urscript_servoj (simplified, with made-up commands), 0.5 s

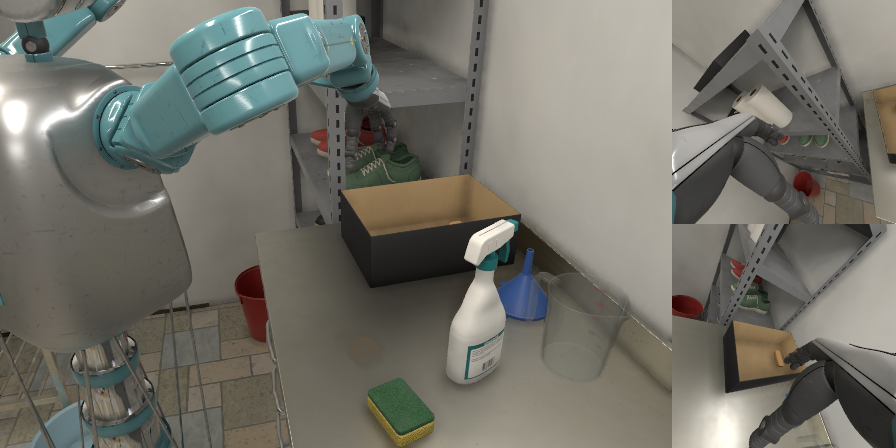R joints 50 125 -39 133 102 -49 23, 318 -425 330, 0 0 -100, 100 0 0, 96, tips 15 -12 123, 21 106 124, 4 106 125. L joints 123 -7 -57 49 62 -110 50, 495 -23 566, 0 0 -100, -100 0 0, 96, tips 15 12 123, 21 -106 124, 4 -106 125. Torso joints 417. Camera -421 -840 640, 74 49 -46, 54 -84 -3
right: servoj([0.8676, 2.1811, -0.6722, 2.3187, 1.7865, -0.8534, 0.4026])
right: rq_move(0)
right: set_thumb([0.015, -0.012, 0.123])
right: set_index([0.021, 0.106, 0.124])
right: set_middle([0.004, 0.106, 0.125])
left: servoj([2.1549, -0.1275, -0.9988, 0.8594, 1.0775, -1.9206, 0.8660])
left: rq_move(0)
left: set_thumb([0.015, 0.012, 0.123])
left: set_index([0.021, -0.106, 0.124])
left: set_middle([0.004, -0.106, 0.125])
set_torso([0.417])

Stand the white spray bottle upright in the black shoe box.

right: servoj([0.8563, 2.1775, -0.6872, 2.3256, 1.7624, -0.8342, 0.4164])
left: servoj([2.1203, -0.1551, -0.9094, 0.8459, 0.9714, -1.9521, 0.8327])
set_torso([0.424])
